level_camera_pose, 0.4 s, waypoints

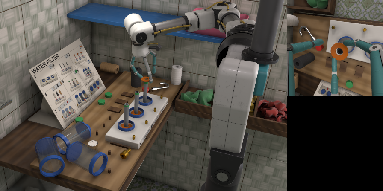R 54 738 1465, 24 94 25, -64 35 -69, 56, tips 0 -40 200, 28 14 201, -28 14 201. Base. Camera 1702, 2 50 87, 100 -5 0
R513685616524594525436535431056t500500500i500500500m500500500 B500500500

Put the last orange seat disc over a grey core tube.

R513693616526593527437538432041i493499499m508499499
